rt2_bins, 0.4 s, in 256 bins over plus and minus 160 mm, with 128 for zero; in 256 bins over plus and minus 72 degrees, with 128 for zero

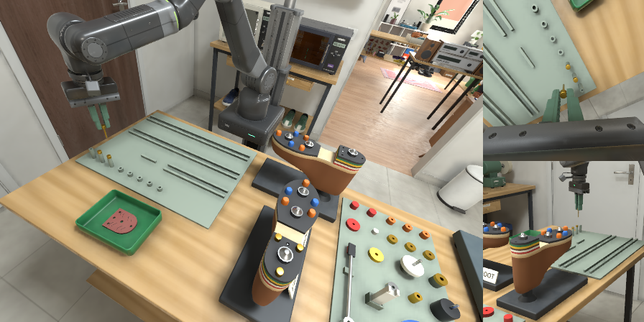R 647 -245 150, 0 0 -100, 91 -42 0, 10. Base. Camera 982 286 541, -72 -22 -66, -42 89 15

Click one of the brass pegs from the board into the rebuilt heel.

0 101 198 148 127 128 135 255 128 128 128
